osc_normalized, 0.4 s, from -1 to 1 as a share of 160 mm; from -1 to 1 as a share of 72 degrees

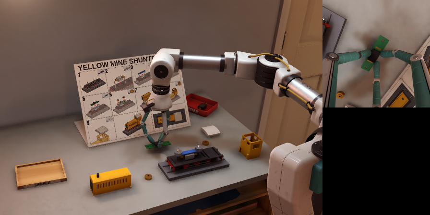R 637 47 32, 0 0 -100, 99 -17 0, 22, tips 0 -19 200, 13 9 199, -13 9 199. Camera -419 768 878, 72 -50 -48, -54 -84 5

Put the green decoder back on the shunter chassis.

[-0.437, -0.086, 0.282, 0.000, 0.000, 0.000, 0.92, 0.000, 0.000, 0.000, 0.000, 0.000, 0.000, 0.000, 0.000, 0.000]
